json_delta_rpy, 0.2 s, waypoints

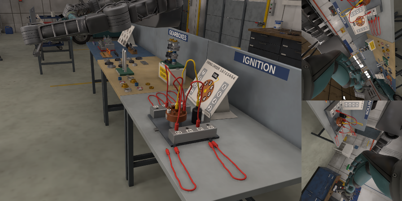R 444 -91 1293, 68 66 -33, -71 69 -9, 27, tips 15 26 125, 21 68 125, 4 68 125, -12 69 122. L 508 20 1296, -27 -96 -9, 96 -27 0, 27, tips 15 -25 124, 21 -68 125, 4 -68 126, -12 -68 121. Base. Camera 770 1331 1500, -46 -80 -39, -87 50 2

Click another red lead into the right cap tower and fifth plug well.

{"right": {"position": {"x": 0.0, "y": 0.2, "z": -0.1}, "thumb": {"thumb_x": -0.4, "thumb_y": 0.0, "thumb_z": 0.1}, "index": {"index_x": 0.4, "index_y": -0.3, "index_z": -0.5}, "ring": {"ring_x": 0.0, "ring_y": 0.1, "ring_z": 0.0}}, "left": {"position": {"x": -0.1, "y": 0.0, "z": 0.0}, "rotation": {"roll": 0.0, "pitch": 0.0, "yaw": 0.1}, "grip": 0.28, "thumb": {"thumb_x": -0.3, "thumb_y": 0.4, "thumb_z": 0.0}, "index": {"index_x": 0.0, "index_y": -0.5, "index_z": 0.0}, "middle": {"middle_x": 0.0, "middle_y": 0.1, "middle_z": 0.0}, "ring": {"ring_x": 0.0, "ring_y": -0.1, "ring_z": 0.0}}, "base": {"forward": 0.0, "left": 0.0, "turn_left": -6.4}}
